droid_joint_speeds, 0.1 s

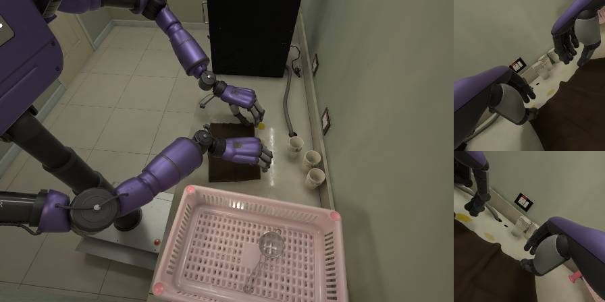R joints 53 -12 -92 52 -12 -52 90, 850 271 65, 42 10 -90, 87 23 43, 30, tips 26 54 217, 37 110 220, 7 110 219, -22 111 213, -48 114 191. L joints 37 64 -77 96 -32 -28 108, 782 518 65, 44 -5 -90, -89 10 -44, 30, tips 26 -54 218, 41 -110 219, 11 -110 219, -17 -70 116, -37 -68 104. Torso joints 747. Camera 837 -336 1031, -13 54 -83, 98 21 -1

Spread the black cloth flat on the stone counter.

[-0.06, -0.12, 0.00, -0.32, -0.11, 0.19, 0.11, 0.82, 0.000, 0.000, 0.000, 0.000, 0.000, 0.000, 0.000, 0.000, 0.000, 0.000, 0.000, 0.000, 0.000, 0.000, 0.000, -0.09, -0.12, 0.08, -0.17, -0.13, 0.06, 0.07, 0.82, 0.000, 0.000, 0.000, 0.000, 0.000, 0.000, 0.000, 0.000, 0.000, 0.000, 0.000, 0.000, 0.000, 0.000, 0.000, 0.000]
